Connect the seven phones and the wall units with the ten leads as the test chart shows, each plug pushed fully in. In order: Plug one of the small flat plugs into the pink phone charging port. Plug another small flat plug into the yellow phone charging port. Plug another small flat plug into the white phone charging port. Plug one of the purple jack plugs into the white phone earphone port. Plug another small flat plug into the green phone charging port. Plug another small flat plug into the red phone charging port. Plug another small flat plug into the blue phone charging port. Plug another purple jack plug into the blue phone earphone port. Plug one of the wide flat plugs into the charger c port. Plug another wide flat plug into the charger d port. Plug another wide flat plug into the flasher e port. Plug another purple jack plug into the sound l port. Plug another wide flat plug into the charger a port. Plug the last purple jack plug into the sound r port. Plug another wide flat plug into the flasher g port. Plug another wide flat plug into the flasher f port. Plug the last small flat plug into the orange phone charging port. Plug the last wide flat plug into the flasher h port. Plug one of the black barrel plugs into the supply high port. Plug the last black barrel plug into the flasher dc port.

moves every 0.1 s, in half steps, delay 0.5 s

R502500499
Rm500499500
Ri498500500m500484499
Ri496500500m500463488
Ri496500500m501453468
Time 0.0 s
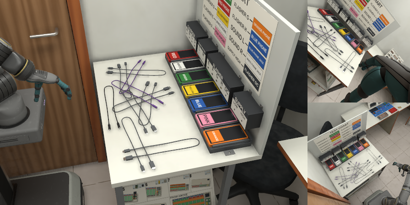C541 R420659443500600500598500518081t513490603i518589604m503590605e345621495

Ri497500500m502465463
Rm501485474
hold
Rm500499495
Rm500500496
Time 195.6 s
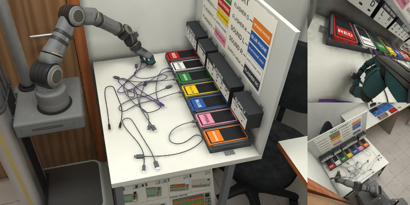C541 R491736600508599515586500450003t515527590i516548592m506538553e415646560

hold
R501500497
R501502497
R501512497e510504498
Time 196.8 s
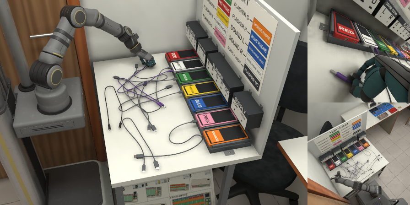C541 R491739600508599515586500450003t515527590i516548592m506538553e416648560

Rt500503499i501499498m500499504
Rt499496500i499507499m500500505
Rt499493500i499511500m500499507
Rt499492501i499510501m499499506
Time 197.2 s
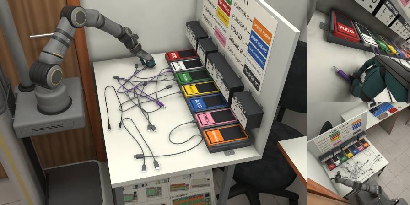C541 R491739600508599515586500450003t515527590i515548592m506538553e417648560

Rt499493501
Rt499495501i500501500m500500502
Rt499496501
R500496500
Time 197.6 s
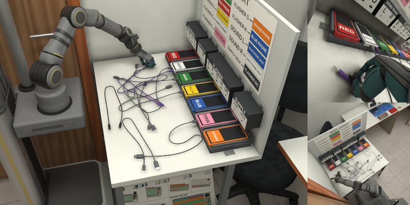C541 R491739600508599515586500450004t515527590i515550591m506537556e417648560

R500484500
R497474493
R487466475t500501500
R479470461t500502500
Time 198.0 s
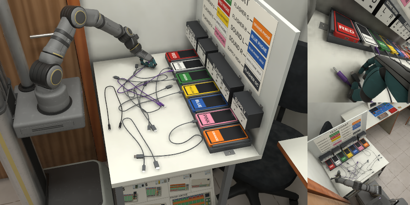C541 R491739600508599515586500450015t514520590i514559592m505536562e417648560

R475478452t500502500
R479488457t500502500
R486496473
hold
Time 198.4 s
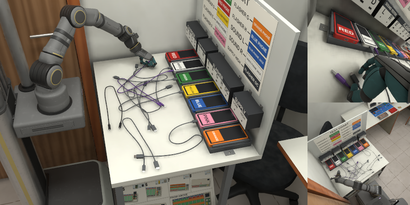C541 R491736600508599515586500450017t514517591i514558592m505536562e416645558

R498500496500500500500
hold
hold
hold
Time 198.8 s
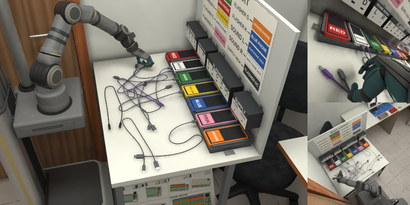C541 R487733593509598515586500450015t514519591i514558592m505536562e413640555

hold
hold
hold
hold
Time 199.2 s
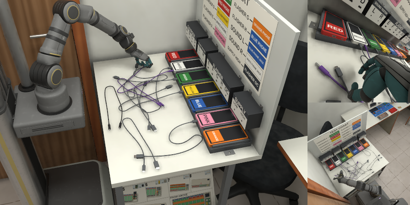C541 R486733592509598515586500450015t514520591i514558592m505536562e412639554

hold
hold
hold
hold
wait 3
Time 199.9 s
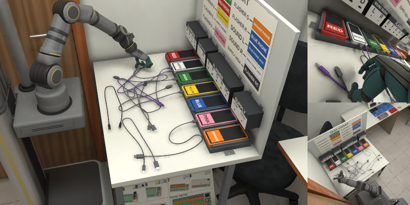C541 R486733592509598515586500450015t514520591i514558592m505536562e412639554

hold
hold
hold
hold
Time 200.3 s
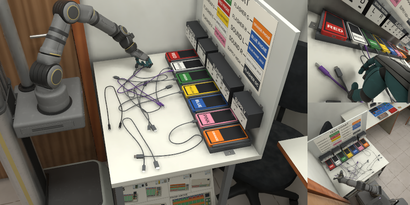C541 R486733592509598515586500450015t514520591i514558592m505536562e412639554

hold
hold
hold
hold
hold
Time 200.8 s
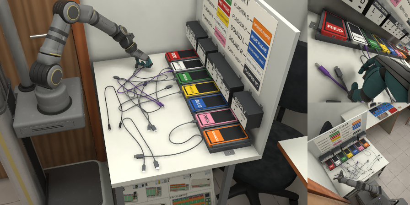C541 R486733592509598515586500450015t514520591i514558592m505536562e412639554

hold
hold
hold
hold
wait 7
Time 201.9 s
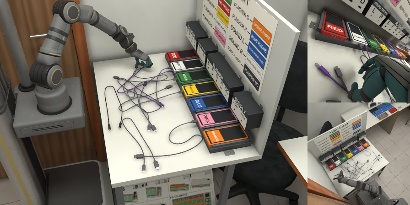C541 R486733592509598515586500450015t514520591i514558592m505536562e412639554

hold
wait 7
R502460499
R502422499
R501392497
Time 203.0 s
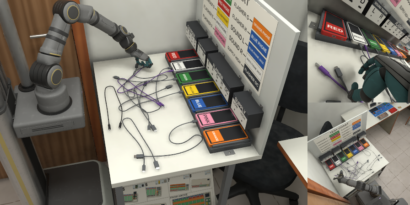C541 R486733592509598515586500450015t514520591i514558592m505536562e412639554

R501386497e479462457
R501384497
R499390498
R501424497
R501462497
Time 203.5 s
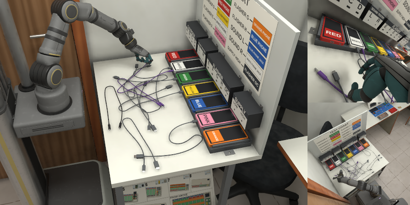C541 R486722592509598515586500450015t514520591i514558592m505536562e411635549

hold
hold
hold
hold
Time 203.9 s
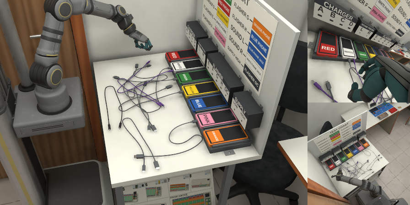C541 R486704592509598515586500450015t514520591i514558592m505536562e408630543

hold
hold
hold
hold
R503500497 B500501500
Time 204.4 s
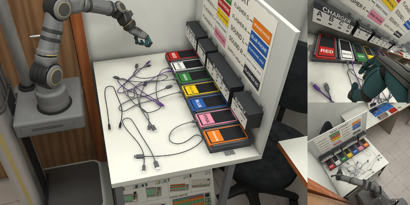C541 R486703592509598515586500450015t514520591i514558592m505536562e407630542

R503500492 B500503500
R503500488 B500505500
R504500483 B500507500
R506500478 B500509500
R506500473 B500511500
R509498470 B500512500
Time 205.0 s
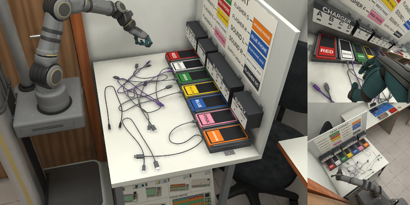C541 R486703592509598515586500450015t514520591i514558592m505536562e407630542

R509500466 B500514500
R510498463 B500515500
R508500464 B500515500
R509498461 B500516500
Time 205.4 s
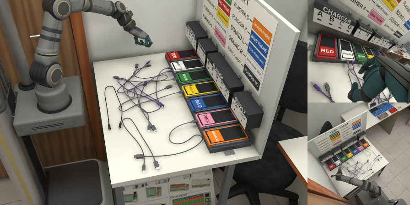C541 R486703592509598515586500450015t514520591i514558592m505536562e407629544

R511498460 B500516500
R509500461 B500516500
R509500461 B500515500
R508500464 B500514500
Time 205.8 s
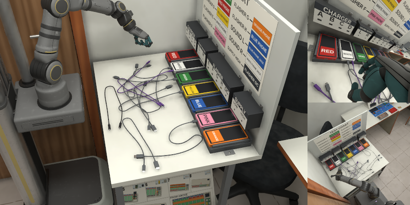C541 R486703593509598515586500450015t514520591i514558592m505536562e405628547

R508500468 B500512500
R507498471 B500511500
R506498473 B500510500
R506498478 B500508500
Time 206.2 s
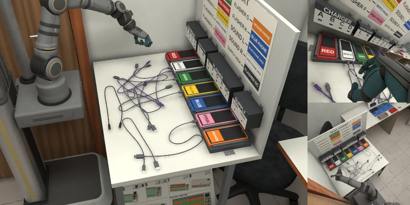C541 R486703593509598515586500450015t514520591i514558592m505536562e402626551

R504500485 B500505500
R504500489 B500503500
hold
hold
